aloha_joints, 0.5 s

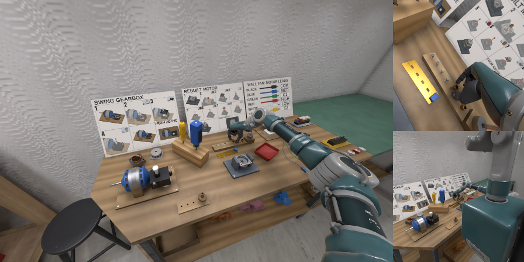R joints 72 50 -67 60 99 -59 -37, 684 -319 875, 3 3 -100, 79 61 4, 11, tips 15 28 125, 15 65 125, 6 44 74, -10 40 66, -22 39 60. Torso joints 626. Base. Head -9 36. Camera 140 -18 1363, 80 -12 -59, -16 -99 0
[1.261, 0.879, -1.175, 1.040, 1.719, -1.027, -0.650, 0.12, 0.015, 0.028, 0.125, 0.015, 0.065, 0.125, 0.006, 0.044, 0.074, -0.010, 0.040, 0.066, -0.022, 0.039, 0.060, 0.626, 0.000, 0.000, 0.000, -0.157, 0.628]

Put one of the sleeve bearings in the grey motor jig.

[1.261, 0.879, -1.175, 1.040, 1.720, -1.028, -0.650, 0.00, 0.015, 0.036, 0.124, 0.016, 0.058, 0.125, 0.006, 0.044, 0.072, -0.010, 0.040, 0.064, -0.022, 0.039, 0.058, 0.627, 0.000, 0.000, 0.000, -0.157, 0.628]
